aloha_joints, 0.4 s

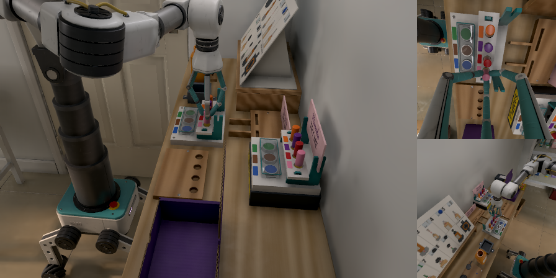R joints 85 43 -97 122 79 -84 105, 487 -119 932, 1 -2 -100, 91 -41 2, 13, tips 0 -14 198, 11 6 199, -11 6 199. Torso joints 418. Base. Camera 572 -964 1486, -8 79 -61, 99 10 1
[1.484, 0.750, -1.701, 2.137, 1.386, -1.463, 1.829, 0.07, 0.000, -0.014, 0.198, 0.011, 0.006, 0.199, -0.011, 0.006, 0.199, 0.418, 0.000, 0.000, 0.000]

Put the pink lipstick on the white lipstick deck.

[1.474, 0.750, -1.705, 2.134, 1.373, -1.457, 1.828, 0.09, 0.000, -0.016, 0.198, 0.012, 0.007, 0.199, -0.012, 0.007, 0.199, 0.418, 0.000, 0.000, 0.000]
